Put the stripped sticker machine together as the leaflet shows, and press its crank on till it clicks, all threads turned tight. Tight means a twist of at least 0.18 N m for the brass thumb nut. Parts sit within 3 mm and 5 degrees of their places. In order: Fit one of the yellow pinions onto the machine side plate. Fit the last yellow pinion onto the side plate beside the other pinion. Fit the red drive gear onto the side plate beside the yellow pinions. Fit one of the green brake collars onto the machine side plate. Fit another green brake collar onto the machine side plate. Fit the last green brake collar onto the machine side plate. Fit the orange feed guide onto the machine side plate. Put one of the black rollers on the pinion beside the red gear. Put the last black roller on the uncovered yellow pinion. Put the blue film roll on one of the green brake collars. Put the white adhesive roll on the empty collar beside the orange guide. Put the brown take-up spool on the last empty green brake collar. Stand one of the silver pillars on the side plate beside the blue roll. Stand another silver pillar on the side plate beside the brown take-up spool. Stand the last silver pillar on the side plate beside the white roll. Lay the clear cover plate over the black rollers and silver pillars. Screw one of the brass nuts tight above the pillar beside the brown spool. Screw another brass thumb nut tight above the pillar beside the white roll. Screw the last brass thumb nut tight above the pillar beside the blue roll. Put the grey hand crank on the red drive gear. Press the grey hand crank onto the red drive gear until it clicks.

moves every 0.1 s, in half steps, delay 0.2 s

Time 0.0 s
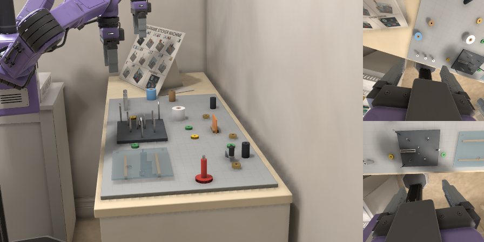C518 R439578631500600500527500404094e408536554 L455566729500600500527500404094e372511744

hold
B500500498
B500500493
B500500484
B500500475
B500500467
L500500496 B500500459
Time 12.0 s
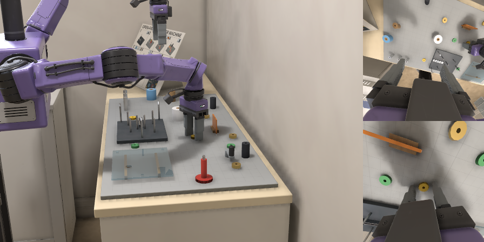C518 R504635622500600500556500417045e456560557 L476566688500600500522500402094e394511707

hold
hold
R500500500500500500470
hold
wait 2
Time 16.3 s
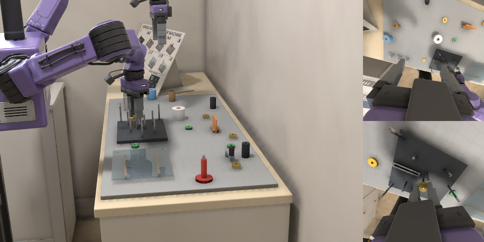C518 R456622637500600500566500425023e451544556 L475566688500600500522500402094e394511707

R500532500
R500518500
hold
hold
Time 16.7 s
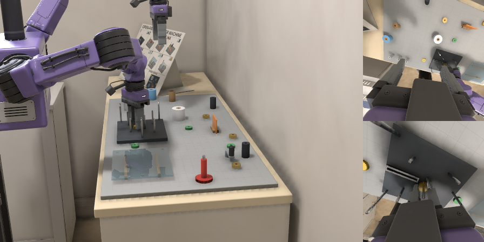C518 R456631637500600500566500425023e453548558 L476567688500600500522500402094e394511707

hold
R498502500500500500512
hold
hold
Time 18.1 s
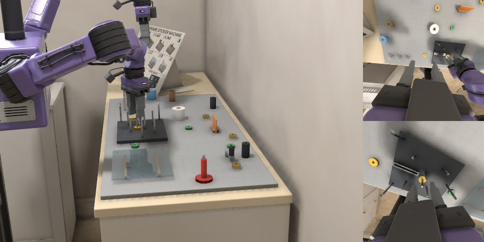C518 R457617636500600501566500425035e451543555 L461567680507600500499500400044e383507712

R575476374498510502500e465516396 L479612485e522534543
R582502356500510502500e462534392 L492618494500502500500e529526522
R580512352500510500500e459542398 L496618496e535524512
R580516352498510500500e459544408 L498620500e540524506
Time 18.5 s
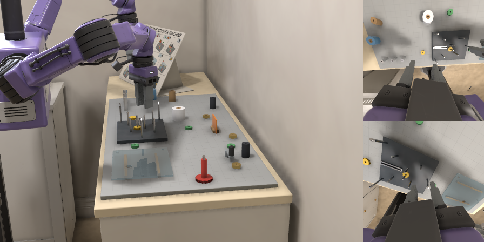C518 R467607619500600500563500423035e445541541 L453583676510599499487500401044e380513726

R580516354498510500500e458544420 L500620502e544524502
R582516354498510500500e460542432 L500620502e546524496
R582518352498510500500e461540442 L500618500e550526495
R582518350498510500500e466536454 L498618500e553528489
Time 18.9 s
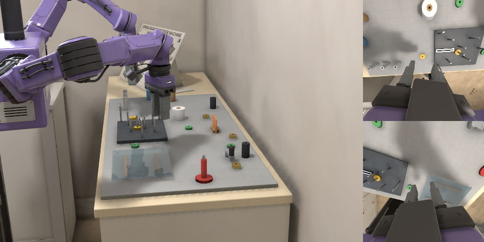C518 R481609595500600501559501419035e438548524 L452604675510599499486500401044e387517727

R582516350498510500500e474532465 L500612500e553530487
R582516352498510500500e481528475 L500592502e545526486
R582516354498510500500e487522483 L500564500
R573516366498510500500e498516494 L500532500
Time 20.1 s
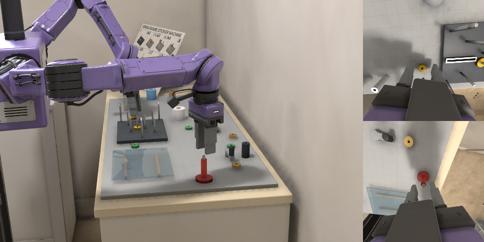C518 R510614543500600500548500412035e432558514 L452630675511599499486500401044e400525725

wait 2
L496512502
L494524502
L494532502
L498526502
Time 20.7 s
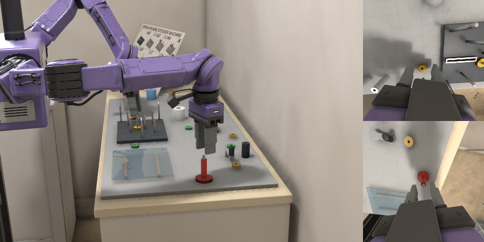C518 R510614543500600500548500412035e432558514 L452631675511599499487500401044e400525724

L500516502
hold
hold
hold
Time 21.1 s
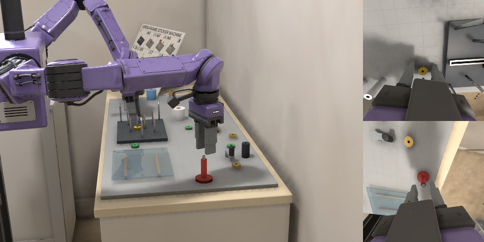C518 R510614543500600500548500412035e432558514 L452635676511599499486500401044e402526724

hold
hold
hold
L500500500500500500470
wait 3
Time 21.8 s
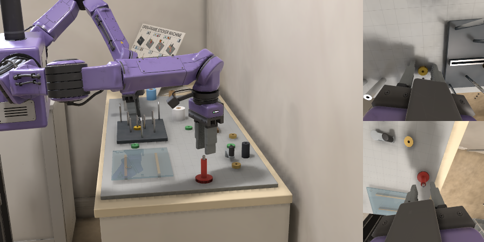C518 R510614543500600500548500412035e432558514 L452635676511599499487500401027e402526723

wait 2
L500476498
L502450492
L509422472e476478499
L517414451500504502500
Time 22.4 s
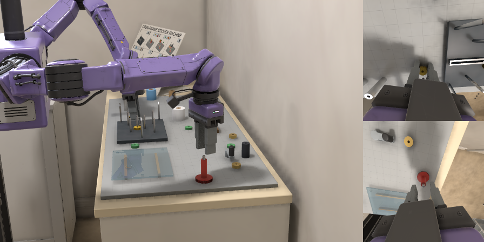C518 R510614543500600500548500412035e432558514 L452633676511599499487500401022e402526723

L528422417500506502500
L538436390500510502500
L545448368500510500500e549496412
L547456364500510500500e551506409
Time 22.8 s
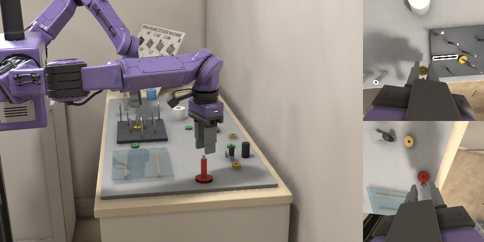C518 R510614544500600500548500412035e432558514 L455619666510599499485500401022e399522721

L543470376498510498500e549514414
L536490396498508498500e542518424
L524516431
L512534463
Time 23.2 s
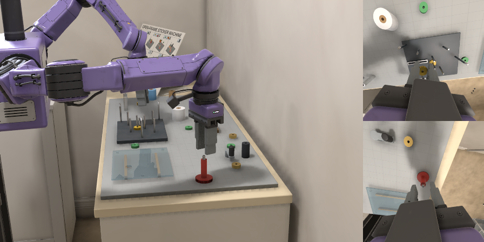C518 R510614543500600500548500412035e432558514 L463613644510600499479501402022e408522705

L505532488
hold
hold
hold
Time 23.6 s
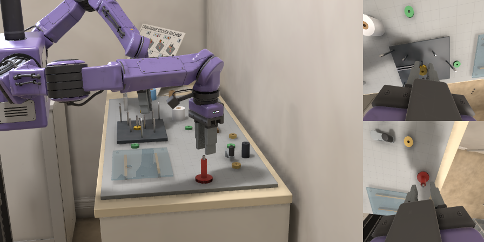C518 R510614543500600500548500412035e432558514 L465617637510599498477500403022e413525698

hold
hold
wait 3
R496528500 L500504502
R492554500 L500508502
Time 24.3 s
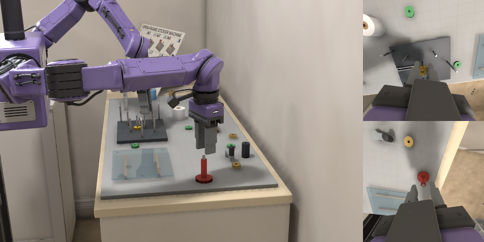C518 R510614543500600500548500412035e432558514 L465617637510599498477500403022e413525698

R492570498 L500514502
R496562498 L500516500
R498538498 L500514500
R498520502
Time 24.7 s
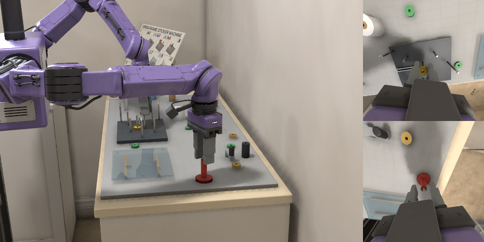C518 R509623543500600500548500412035e431560513 L465619638510599498477500403022e413525698

hold
hold
R500498500
hold
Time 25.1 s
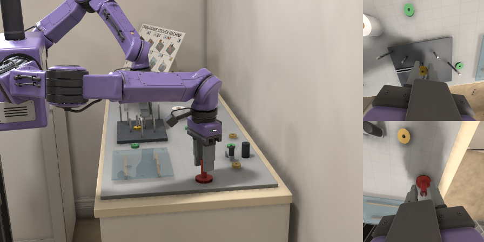C518 R509626543500600500548500412035e432561513 L465620638510599498477500403022e414526697

hold
hold
R500498500
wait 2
L500518500
L500536500
L500552500
L500554500
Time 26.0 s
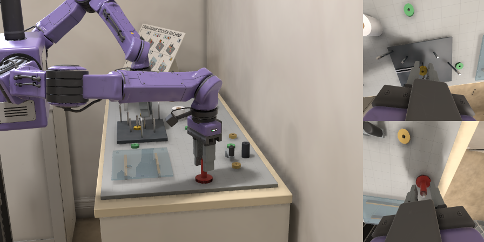C518 R509626543500600500548500412035e432561513 L465620638510599498477500403022e414526697

L500544500e516522495
L498534500
hold
L500508502
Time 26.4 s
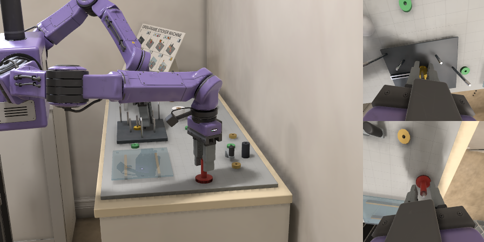C518 R509626543500600500548500412035e432561513 L465629638510599498477500403022e417529695

hold
hold
R500500500500500500474 L500500500500500500512
hold
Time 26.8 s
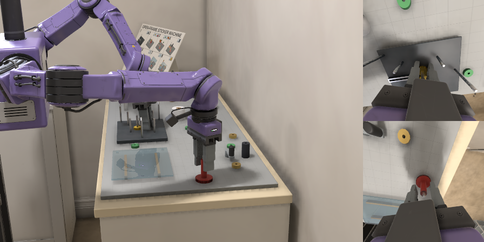C518 R509626543500600500548500412035e432561513 L465631638510599498477500403022e418531695

hold
hold
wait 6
R496474508 L500474500
R487448519 L500446502500502500500
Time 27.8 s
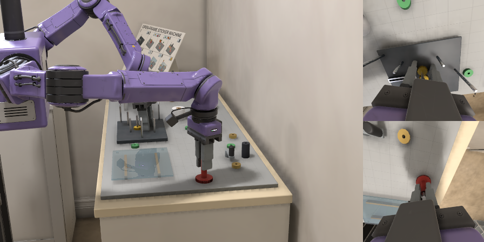C518 R509626543500600500548500412015e432561513 L465631638510599498477500403034e418531695

R465430556e488486493 L495418510500508502500
R439434593 L489414521500518502503
R421446624500502500500 L480432543502540504500
R415454636 L473456563502560506506e477504589
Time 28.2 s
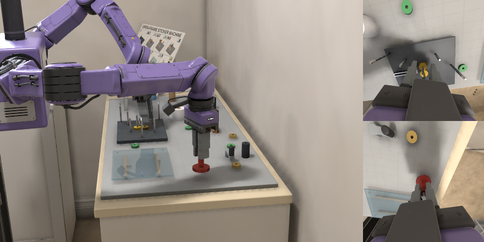C518 R506618548500600500548500412015e430559513 L465622638510599497475500403034e415528697

R410460639 L468474578504576506500e479518601
R410462641 L465480584504580506511e477526603
R410460641 L463482586506582506500e471524595
R410460639502502502500 L461482584506580506500e467526588
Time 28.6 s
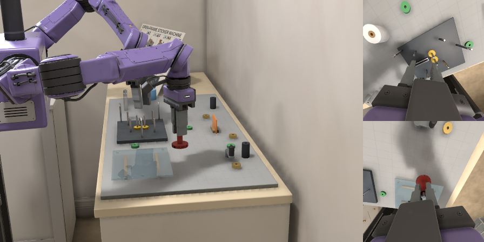C518 R492610570501600500547499412015e429556513 L461614649506600496443500418045e411527710

R408460639 L463482584508580504500e464526582
R408462639 L466484582508578504500e460528576
R410462639500502502500 L470486573508568502500
R410462639e533438590 L477490559506554502500
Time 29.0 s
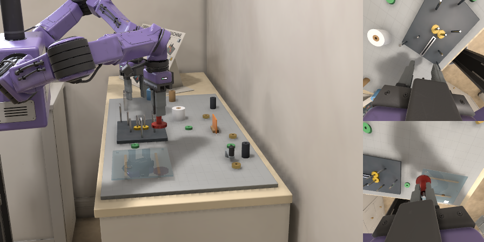C518 R476603594500600500546500411015e434547520 L454611663502600497412500453045e405531726

R413466638e531440598 L486492535504532502500
R415478632502502500500e527450600
R432506607e523468587
R452532576e523490565 L500500498500500500500
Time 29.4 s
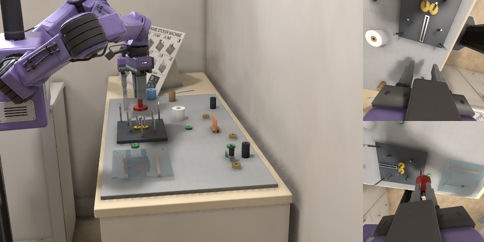C518 R461597617500600499546499411015e439537534 L450609672500600500402500481045e399535735

R472552543
R487558521 L500500498
R496542508
hold
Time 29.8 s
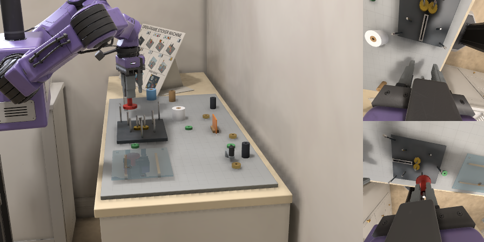C518 R453601629500600499545499411015e443533547 L450609672500600500402500482045e399535736

hold
R498500500
hold
hold
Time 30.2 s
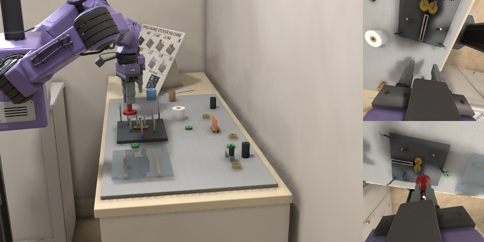C518 R452606630500600500545500411015e444535548 L450609672500600500402500482045e399535736

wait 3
R500512500
R500522498
R498530498
R500524500
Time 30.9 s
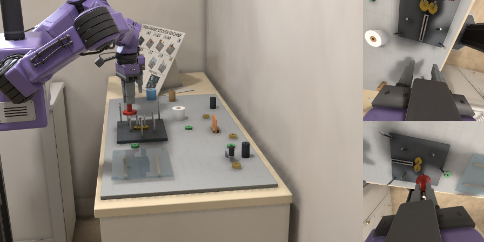C518 R452606630500600500545500411015e444535548 L450609672500600500402500482045e399535736

R500516500
hold
hold
hold
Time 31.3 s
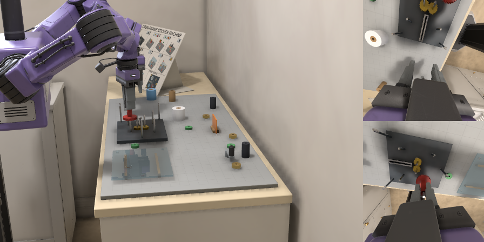C518 R452611630500600500545500411015e445536549 L450609672500600500402500482045e399535736

R500516500e508514500
R500534500
R500552500
R500556500
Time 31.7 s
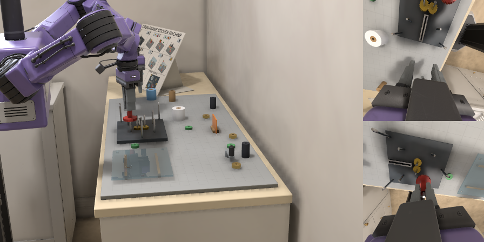C518 R452612630500600500545500411015e446536549 L450609672500600500402500482045e399535736

R498546500
R500532500
R500516500
R500508500
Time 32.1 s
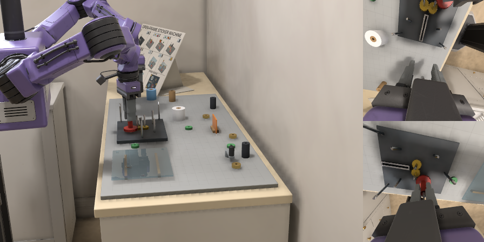C518 R452621630500600500545500411015e448540550 L450609672500600500402500482045e399535736

hold
hold
R500500500500500500511
hold
hold
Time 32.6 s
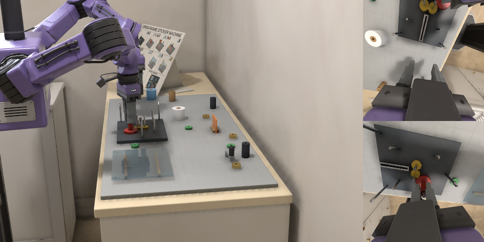C518 R452623630500600500545500411015e448541551 L450609672500600500402500482045e399535736

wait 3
R500472500e494494492
R500442498e487482487
R506408494e477468479
R517398483e471464472
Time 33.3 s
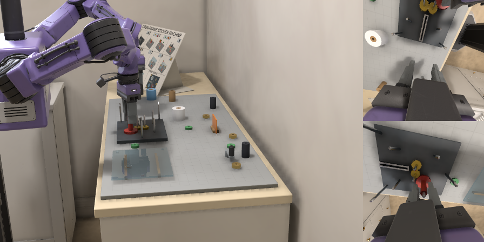C518 R452623630500600500545500411026e448541551 L450609672500600500402500482045e399535736

R552418455500502502500e472482454
R586450424500504502505e477508437 L500500496
R615484400e484532429 L503498476
R628502391500504500510e488540433 L507494448
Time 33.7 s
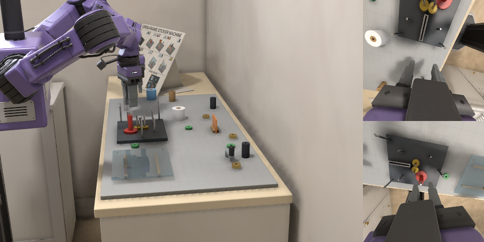C518 R455606628501600500545500411026e444536546 L450609672500600500402500482045e399535736

R630510387e491542443 L509490408
R630512387498504498505e494540456 L513486372
R628512387e498538468 L514482349
R630514385498504500505e501534480 L517482337
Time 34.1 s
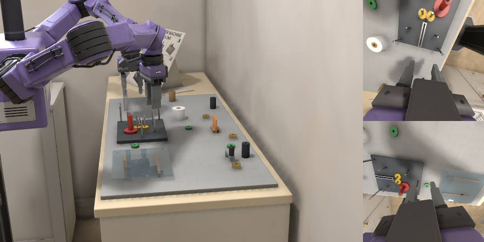C518 R476604611499600501543501410036e442542534 L451608665500600500402500482045e402533731

R630514385498504500500e506530492 L517482333
R632512387e514528505 L517484333
R630512389498504498500e521530515 L515492335
R628512389 L514508341
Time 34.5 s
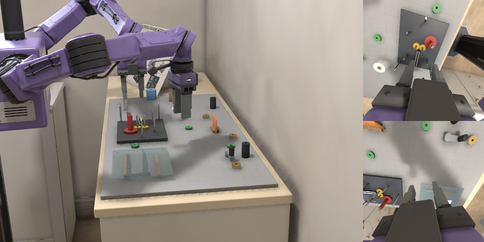C518 R498606591499600500541501409046e442548530 L454605639499600501402499482045e414530709

R620512396500504498500 L511542370
R607512410 L509576406e525554411
R578508436 L505604450e525558449
R548504462 L503614478e526558471
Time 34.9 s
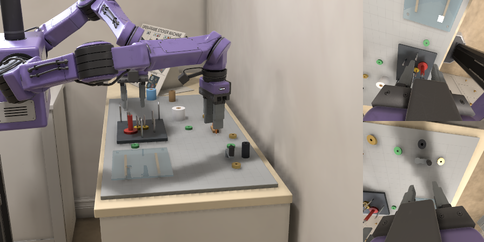C518 R520608572499600500539501408046e446553534 L457606612499600501402499482045e419533684

R523500485 L500602494e519546485
L500580500e515536491
R502500500498502498500 L500548500e508522496
hold
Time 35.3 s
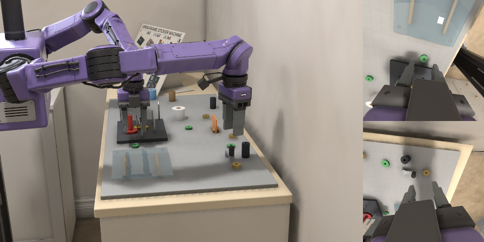C518 R531609564499600501539501408046e450556540 L458624605499600500402499482045e424542677

hold
hold
hold
hold
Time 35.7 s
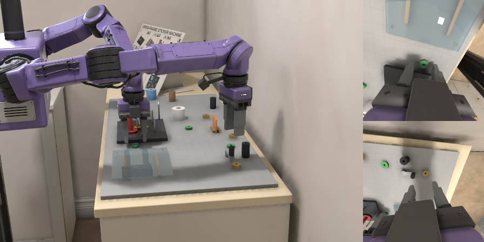C518 R531609564500600500538500407046e450556541 L458630605500600500402500482045e425545676

hold
L498512500
L498522498
L496528498
L498524498
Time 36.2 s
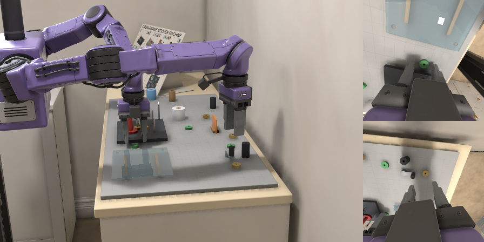C518 R531609564500600500538500407046e450556541 L458631605500600500402500482045e425545676

hold
hold
L500502502
hold
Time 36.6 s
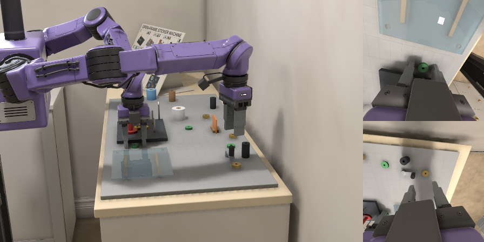C518 R531609564500600500538500407046e450556541 L457635605500600500402500482045e425547675

hold
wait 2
L500498500500502500470
hold
hold
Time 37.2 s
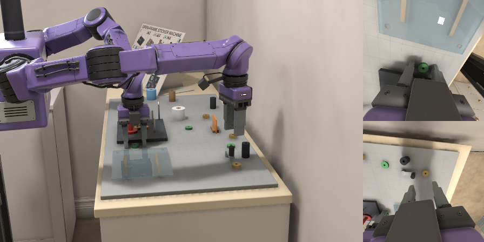C518 R531609564500600500538500407046e450556541 L457635605500600500402500482045e425547675

L500500500
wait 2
L500474500
L500444500
L500410500e485458513
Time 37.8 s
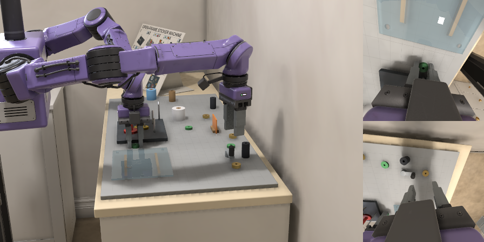C518 R531609564500600500538500407046e450556541 L457635605500600500401500483024e425547675

R498500500 L500392504e483454515
L507386514e483454523
L520392533e484458533
L542424568502504500500e493476554
